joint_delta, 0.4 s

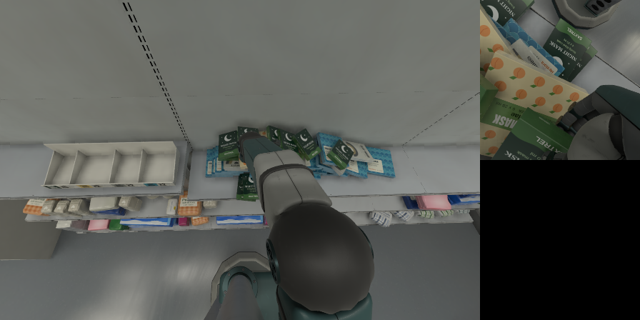R joints -100 40 95 19 -159, -23 648 257, 7 88 -47, -22 -44 -87, 17, tips 15 36 123, 21 67 125, 4 69 124. Torso joints 937. Base. Head 90 62. Camera -60 239 890, 0 47 -88, 100 0 0

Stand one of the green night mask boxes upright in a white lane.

R488401505635751485t502520492i499486496m501494498 E499500
